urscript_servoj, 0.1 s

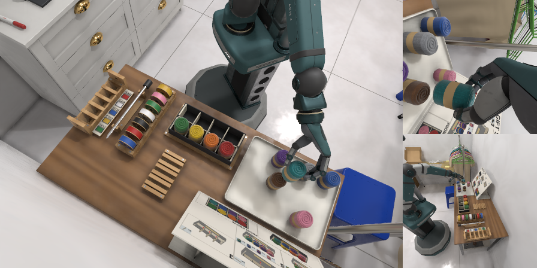R joints -77 21 97 6 -60, 231 642 974, 62 37 -69, -51 86 0, 44, tips 15 17 125, 21 76 125, 4 76 125. Torso joints 472. Base. Camera 589 676 1632, -21 -32 -92, -91 40 7
servoj([-1.3431, 0.3589, 1.6933, 0.1016, -1.0429])
rq_move(139)
set_thumb([0.015, 0.017, 0.125])
set_index([0.021, 0.076, 0.125])
set_middle([0.004, 0.076, 0.125])
set_torso([0.472])
set_base([0.000, 0.000, 0.0000])

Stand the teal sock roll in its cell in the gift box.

servoj([-1.2808, 0.2528, 1.8402, 0.0698, -1.0463])
rq_move(179)
set_thumb([0.016, 0.031, 0.122])
set_index([0.021, 0.068, 0.124])
set_middle([0.004, 0.071, 0.124])
set_base([0.000, 0.000, -0.0003])
